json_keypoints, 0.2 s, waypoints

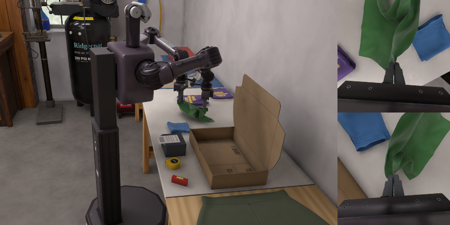R 510 -16 123, 0 0 -100, 57 82 0, 2. L 419 128 129, 3 -3 -100, -83 -56 0, 2. Base. Camera -444 -1452 902, 40 81 -43, 90 -43 4
{"right": {"points": [509.7, -15.9, 243.5, 503.8, -25.0, 123.5, 516.5, -6.5, 123.5]}, "left": {"points": [416.4, 132.4, 249.2, 410.2, 122.2, 129.3, 428.7, 134.7, 129.3]}, "base": [0.0, 0.0, 0.000]}

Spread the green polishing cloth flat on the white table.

{"right": {"points": [506.8, -20.8, 268.9, 500.8, -29.0, 148.8, 513.5, -12.3, 148.9]}, "left": {"points": [407.3, 128.3, 271.6, 400.1, 119.3, 151.7, 416.9, 131.2, 151.5]}, "base": [0.1, -0.1, 0.000]}
